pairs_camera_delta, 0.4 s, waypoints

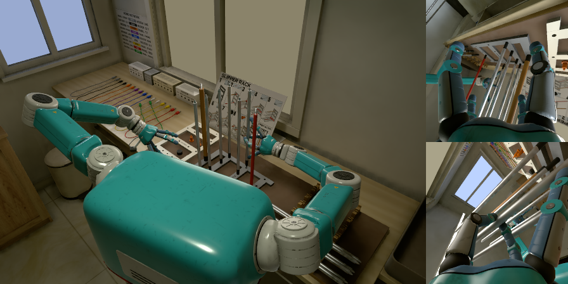R 143 -17 1248, -80 -34 49, -59 50 -63, 3, tips 0 -8 122, 98 0 107, 0 8 123, -99 0 106. L -185 26 1223, 76 59 27, -54 34 77, 126, tips 0 73 123, 73 0 123, 0 -73 123, -73 0 123. Base. Camera 946, -3 -80 -61

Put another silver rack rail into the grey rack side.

R: position x=-1 y=+8 z=+8 rotation rx=+0.5 ry=+0.1 rz=-0.4 grip=-3 thumb thumb_x=+0 thumb_y=+24 thumb_z=-19 index index_x=-6 index_y=+0 index_z=+6 middle middle_x=+0 middle_y=-35 middle_z=-34 ring ring_x=+7 ring_y=+0 ring_z=+6 | L: position x=+0 y=+0 z=+0 rotation rx=+0.1 ry=+0.5 rz=+0.3 thumb thumb_x=+0 thumb_y=+0 thumb_z=+0 index index_x=-1 index_y=+0 index_z=+0 middle middle_x=+0 middle_y=+0 middle_z=+0 ring ring_x=+1 ring_y=+0 ring_z=+0 | base forward=+0 left=+0 turn_left=+0.1
